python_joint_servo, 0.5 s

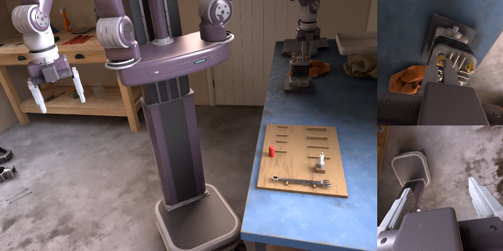R joints 42 2 25 108 0 46 -42, 301 -405 366, 0 0 -100, 0 -100 0, 94. L joints 93 46 23 76 0 35 -123, 35 647 175, 0 0 -100, -50 -87 0, 12. Torso joints 863. Base. Camera 1156 -324 706, -82 26 -51, 37 92 -13
right.servo_j([0.735, 0.028, 0.429, 1.881, 0.000, 0.804, -0.735])
right.gripper.move(0.094)
left.servo_j([1.626, 0.804, 0.396, 1.331, 0.002, 0.611, -2.149])
left.gripper.move(0.012)
torso.move(0.863)
base.move(0.000, 0.000, 0.000)

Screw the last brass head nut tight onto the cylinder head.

left.servo_j([1.616, 0.816, 0.392, 1.312, 0.006, 0.622, -2.902])
left.gripper.move(0.000)
